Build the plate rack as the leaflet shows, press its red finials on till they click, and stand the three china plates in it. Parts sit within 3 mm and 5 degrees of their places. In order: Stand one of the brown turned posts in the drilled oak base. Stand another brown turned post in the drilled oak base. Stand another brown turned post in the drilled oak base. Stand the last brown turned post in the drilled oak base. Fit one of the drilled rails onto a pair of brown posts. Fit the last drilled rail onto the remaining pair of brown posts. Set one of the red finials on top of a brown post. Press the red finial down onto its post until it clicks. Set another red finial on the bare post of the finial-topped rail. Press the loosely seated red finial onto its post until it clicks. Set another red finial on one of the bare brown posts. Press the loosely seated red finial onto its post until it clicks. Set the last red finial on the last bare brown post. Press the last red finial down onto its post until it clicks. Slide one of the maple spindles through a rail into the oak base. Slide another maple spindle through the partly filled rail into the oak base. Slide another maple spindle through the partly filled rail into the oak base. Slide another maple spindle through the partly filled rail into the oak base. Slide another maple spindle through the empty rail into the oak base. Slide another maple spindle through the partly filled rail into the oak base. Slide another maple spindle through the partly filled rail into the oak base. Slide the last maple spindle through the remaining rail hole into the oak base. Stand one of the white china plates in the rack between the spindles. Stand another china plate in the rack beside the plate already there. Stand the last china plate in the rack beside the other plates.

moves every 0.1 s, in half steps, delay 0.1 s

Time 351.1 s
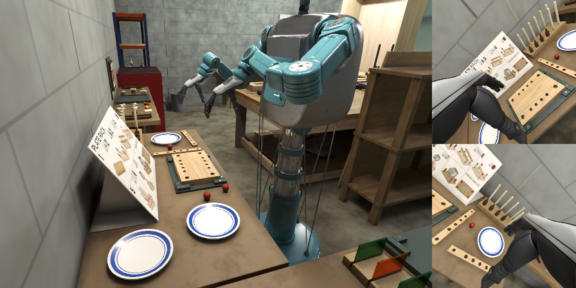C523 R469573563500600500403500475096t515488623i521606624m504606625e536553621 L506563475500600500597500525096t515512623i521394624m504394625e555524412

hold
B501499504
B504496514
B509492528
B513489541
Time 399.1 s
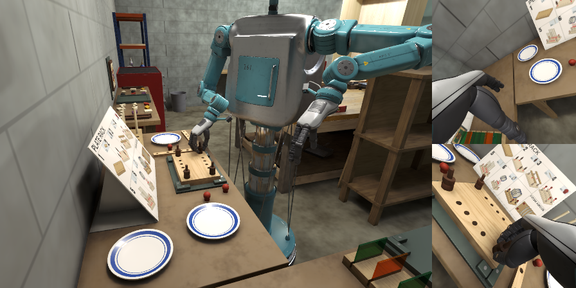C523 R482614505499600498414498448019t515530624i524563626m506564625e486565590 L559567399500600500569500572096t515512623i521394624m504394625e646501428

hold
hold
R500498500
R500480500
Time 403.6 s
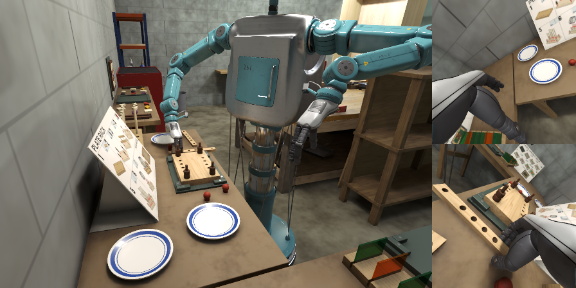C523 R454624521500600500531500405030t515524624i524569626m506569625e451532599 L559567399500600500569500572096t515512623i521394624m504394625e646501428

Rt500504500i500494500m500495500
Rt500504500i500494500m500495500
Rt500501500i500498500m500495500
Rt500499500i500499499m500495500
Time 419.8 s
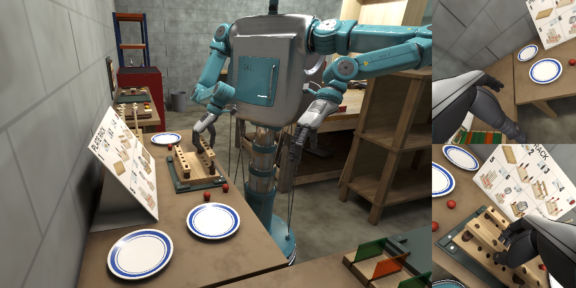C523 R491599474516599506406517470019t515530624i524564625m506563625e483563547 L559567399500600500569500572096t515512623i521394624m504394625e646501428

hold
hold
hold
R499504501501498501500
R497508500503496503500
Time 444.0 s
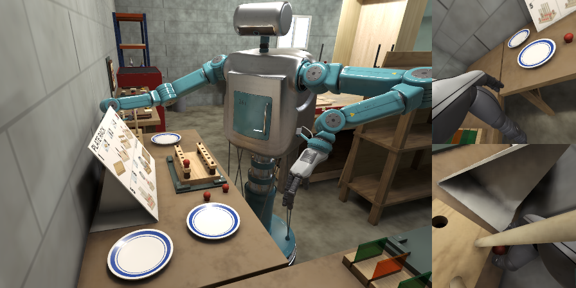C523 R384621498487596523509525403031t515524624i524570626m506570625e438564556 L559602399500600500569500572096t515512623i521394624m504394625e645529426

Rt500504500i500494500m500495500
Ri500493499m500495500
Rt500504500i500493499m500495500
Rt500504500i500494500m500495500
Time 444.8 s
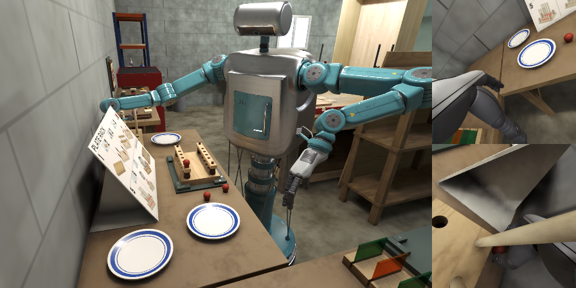C523 R384621498487596523509525403020t515527624i524561625m506563626e438564556 L559602399500600500569500572096t515512623i521394624m504394625e645529426

R500482500t501510498i499496499m500496498
R499462501t500509498i499495498m500494498
R500438503500502500500
R501420507
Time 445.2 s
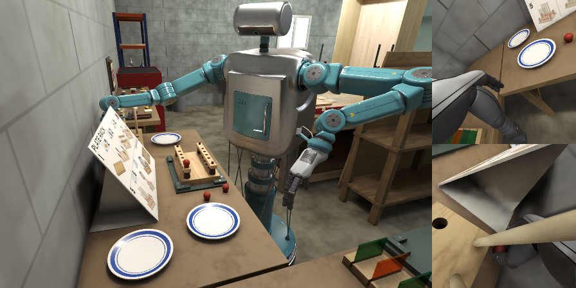C523 R384615498487596523509525403018t515529624i524561625m507563625e437562558 L559602399500600500569500572096t515512623i521394624m504394625e645529426

R503410523
R503408537t500510497
R503410548t500511497i499495499
R503410551t501512497i499494499m499494498e489462545
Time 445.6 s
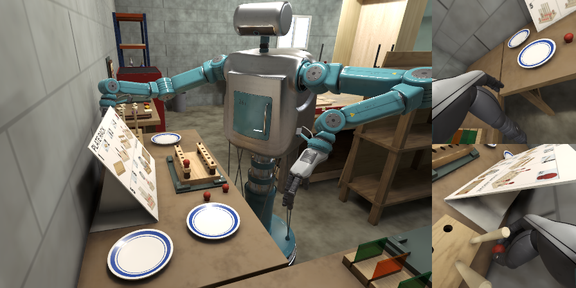C523 R385596504486596523508524403018t515529624i523561625m507562625e434556566 L559602399500600500569500572096t515512623i521394624m504394625e645529426

R503414551t501513496
R501420550503500497500i499494498m499493497
R497434540506500494500
R496446527506500492500
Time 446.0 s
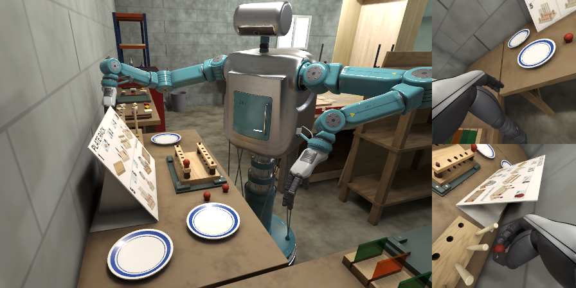C523 R385578515487596524508525404017t515529624i523561625m506562625e433548572 L559602399500600500569500572096t515512623i521394624m504394625e645529426

R511460514507500490500
R534470503509500492500
R557482494507500493500
R571494489504500496500
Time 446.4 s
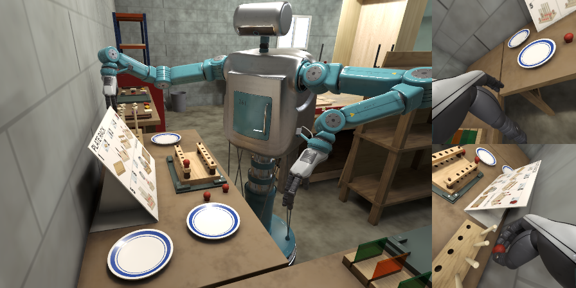C523 R390570517493595529510530405017t515529624i523560625m506562625e432546572 L559602399500600500569500572096t515512623i521394624m504394625e645529426

R582510480503500497500
R591526475504500496500
R593536469
R592540468501500496500
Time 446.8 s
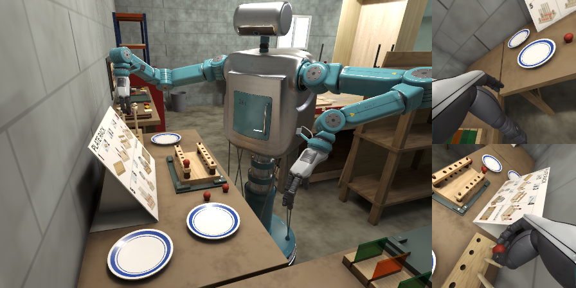C523 R408573513495595532511532406017t515529624i523560625m506562625e434552576 L559602399500600500569500572096t515512623i521394624m504394625e645529426

R592542468
R592542468
R589542468500500497500
R588544469501500496500t500512497
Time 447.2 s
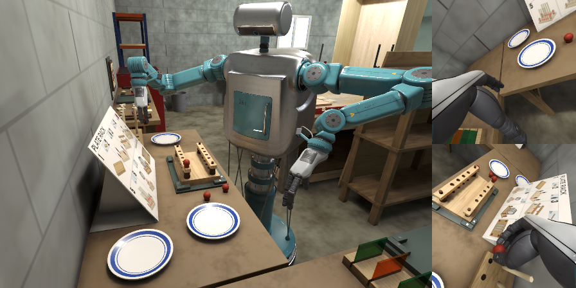C523 R428582506496594533511533406017t515529624i523560625m506562625e436558576 L559602399500600500569500572096t515512623i521394624m504394625e645529426

R589544468501500496500
R588542469
R581540471500500497500
R572536473
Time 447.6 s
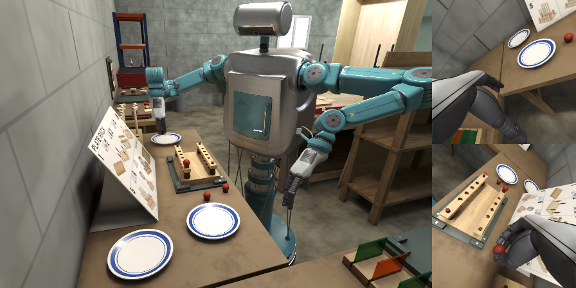C523 R447591499498594534512534407017t515529624i523560625m506562625e439565570 L559602399500600500569500572096t515512623i521394624m504394625e645529426

R554530480501500499500
R535522487
R517512494
hold
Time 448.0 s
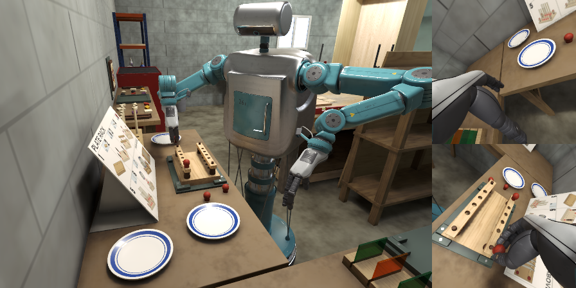C523 R458597495499594534512534407017t515529624i523560625m506562625e441569566 L559602399500600500569500572096t515512623i521394624m504394625e645529426

R500500500499500499500
hold
hold
R499504499499500499500
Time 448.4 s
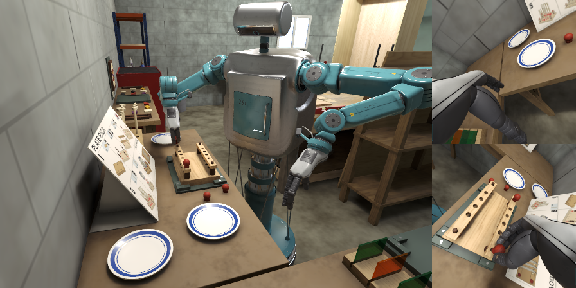C523 R458597495499594534512534407017t515529624i523560625m506562625e441570566 L559602399500600500569500572096t515512623i521394624m504394625e645529426

R499510499497500497500
R500510500
R501510501
hold
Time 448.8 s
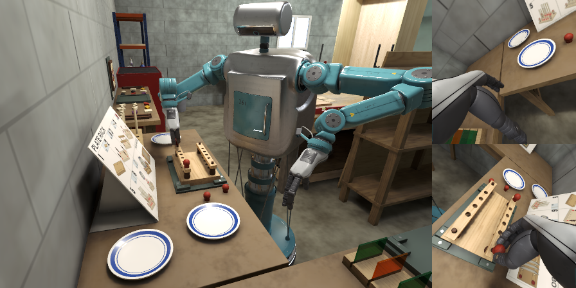C523 R458599495500595533512532406017t515529624i523560625m506562625e441570568 L559602399500600500569500572096t515512623i521394624m504394625e645529426

R501504501
R503502503
R504502504497500500500t499513497m500494498
R504502504494500506500
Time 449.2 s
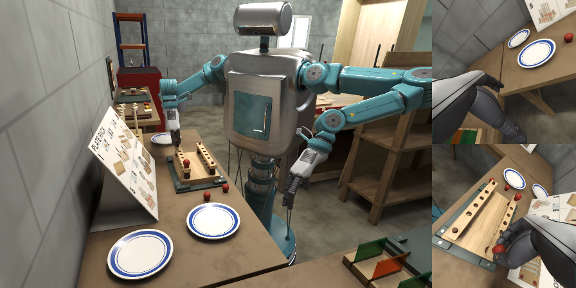C523 R458599495500595532512532406017t514529624i523560625m506562625e441570569 L559602399500600500569500572096t515512623i521394624m504394625e645529426

R504502504490500510500
R504504504489500511500
R504504504489500511500
R504506504491500511500
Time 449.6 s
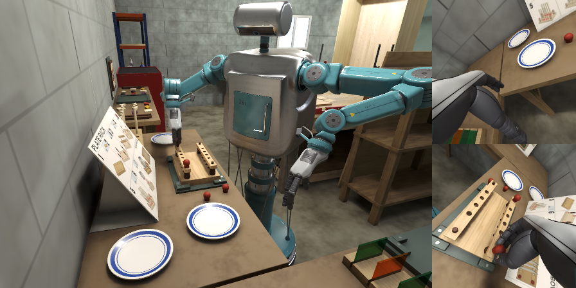C523 R459599496493596525510526404017t513529624i523560625m506562626e442571573 L559602399500600500569500572096t515512623i521394624m504394625e645529426

R503504503493500507500t502511497i500496499m500494498
R501504501
R500506500499500501500
Rt501509498i499496499m500495498
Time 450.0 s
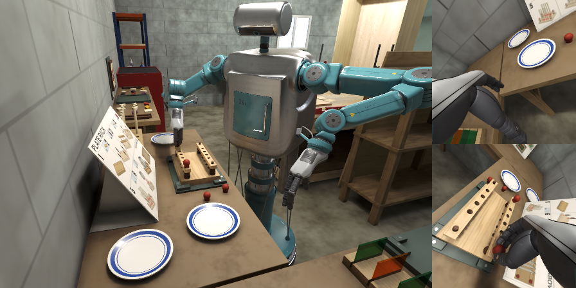C523 R459601496489597521509522403017t514529624i524560625m506563626e442571575 L559602399500600500569500572096t515512623i521394624m504394625e645529426

hold
hold
Rt501506498i499497499m500496498
Rt500502500i500499500m500499500
Rt500499500i500501500m500501500
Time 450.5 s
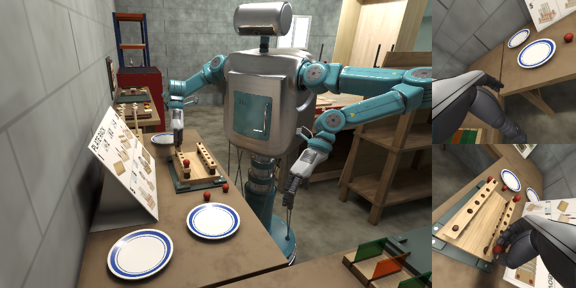C523 R459601496489597521509522403018t514528624i524560625m506563626e442571575 L559602399500600500569500572096t515512623i521394624m504394625e645529426

Rt500499500i500502500m500502500
Rt500499500i500502500m500502500
Rt500498500i500503500m500503500
Rt500496500i500507500m500505500
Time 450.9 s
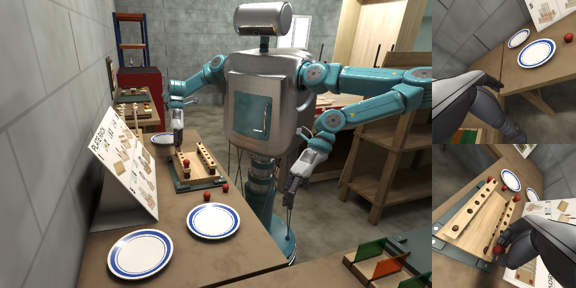C523 R459601496489597521509522403023t513526624i524563625m506566626e442571575 L559602399500600500569500572096t515512623i521394624m504394625e645529426

Rt501497500
Rt501499500
Rt501501500m500500499
R499498501499500499500t501501500
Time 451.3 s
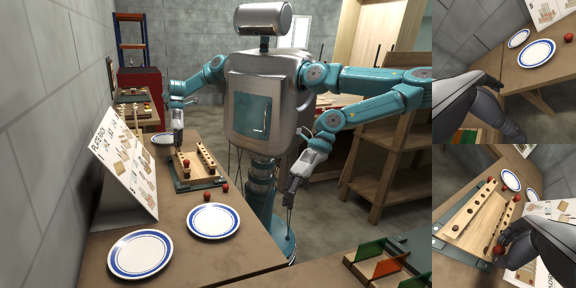C523 R459601496489597521509522403030t514524624i524569625m506569626e442571575 L559602399500600500569500572096t515512623i521394624m504394625e645529426

R497490503487500493500
R496482507476500487500e503480559
R496480510472500486500e504474572
R496480507473500487500
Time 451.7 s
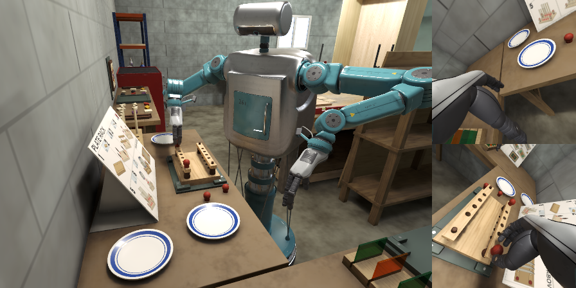C523 R459598497496600507510507401029t515525624i524569625m506569625e443568585 L559601399500600500569500572096t515512623i521394624m504394625e645529426

R497488503483500491500
hold
hold
Rt500504500i500497500m500497500
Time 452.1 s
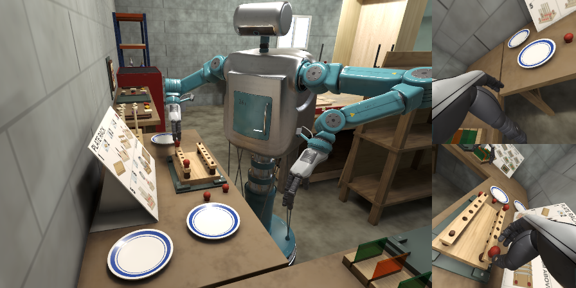C523 R458596497500600500510500401029t515525624i524569625m506569625e444566590 L559602399500600500569500572096t515512623i521394624m504394625e645529426

Rt500509500i500491500m500492500
Rt500502500i500498500m501500500
Rt501506498i499497499m500498499
Rt500502500i500497500m500497500
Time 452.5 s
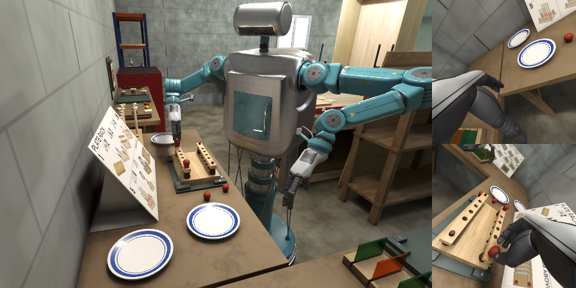C523 R458596497500600500510500401019t515530624i524564625m506565625e444566590 L559602399500600500569500572096t515512623i521394624m504394625e645529426

Rt500503500i500496500
Rt500502501i500496501m500496501
Ri500499500m500498500
Rt500506499i500497499m500497499
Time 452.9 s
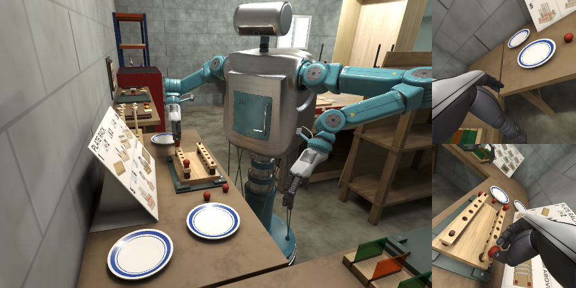C523 R458596497500600500510500401011t515534625i524559626m506560625e444566590 L559602399500600500569500572096t515512623i521394624m504394625e645529426

Rt500502500i500498500m500498500
R500502500t500504498i500497499m500498499
R500512500t501509497i499495498m500496498
R500522500t500499500i500501500m500499500
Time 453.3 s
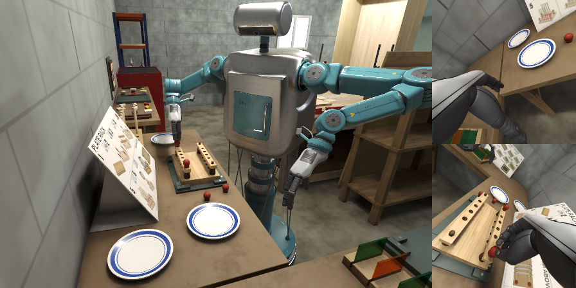C523 R458597497500600500510500401002t516540623i523555624m506557624e444566590 L559602399500600500569500572096t515512623i521394624m504394625e645529426

R500526500
R500530503t500499501i500501501m500501501
R500528503t500504499i500498499m500501501
hold
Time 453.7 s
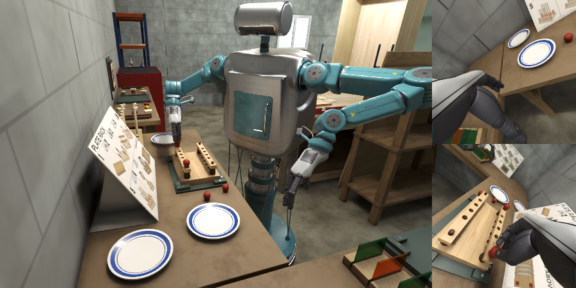C523 R458598496499600498510498401004t515537624i523556625m506556622e444567590 L560601399500600500569500572096t515512623i521394624m504394625e645529426

hold
hold
R500516503
R499506504t500503499m500501502
R500496503t500501500i500503501m500503502
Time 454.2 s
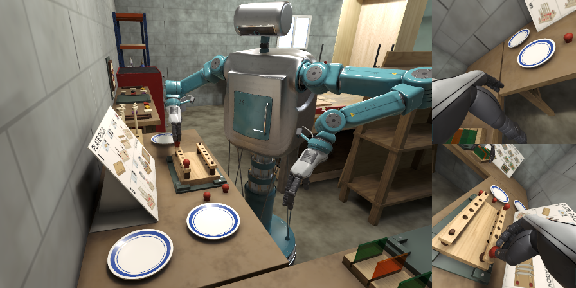C523 R458598497499600499510499401003t515538623i523555624m506556623e444567590 L559602399500600500569500572096t515512623i521394624m504394625e645529426

R501484501t500496501i500505501m500504502
R506466494501502499500t500487501i500512501m500511501
R514456483500506500500t500484501i500514501m500513501
R534466463500508500500
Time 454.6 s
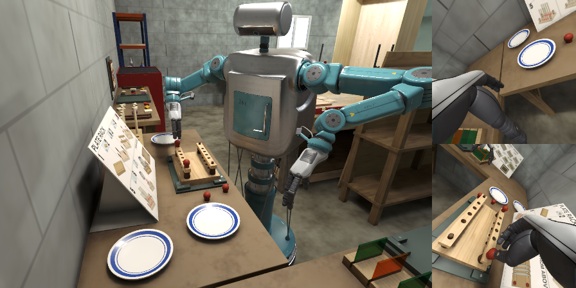C523 R460592495500600500508500400024t515528624i524566625m506567625e443566586 L559601399500600500569500572096t515512623i521394624m504394625e645529426

R552482445500510500500
R562496432500514500500
R567508425500516500500
R568516424500518500500
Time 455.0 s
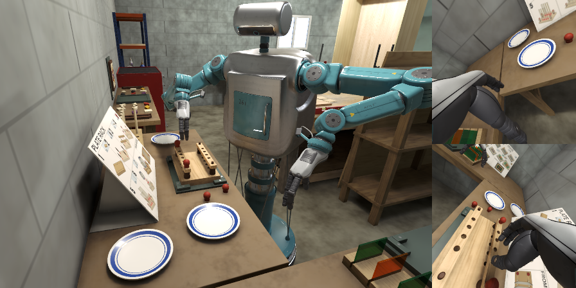C523 R472591482500600500499500400035t515522624i524572626m506572625e444575564 L559601399500600500569500572096t515512623i521394624m504394625e645529426

R569518425500518500500
R569518425500518500500
R569518425499520501500
R569518425499520501500
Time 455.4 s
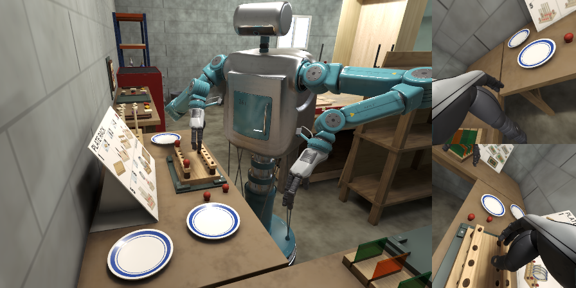C523 R487595465500600501484501401035t515522624i524572626m506572625e454581541 L559601399500600500569500572096t515512623i521394624m504394625e645529426

R569518425500518500500e550500414
R568522427500516500500e544486420
R567526428497516500500e551492429
R560536435497514500500e558502445
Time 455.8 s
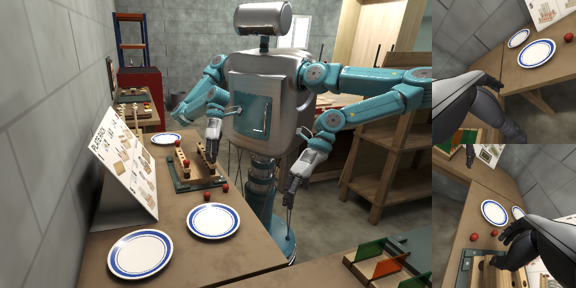C523 R502599449500600501471501404035t515522624i524572626m506572625e465580523 L559602399500600500569500572096t515512623i521394624m504394625e645529426

R550546445499512499500e555508462
R531550466499508499500
R514544486
R503528497500502500500
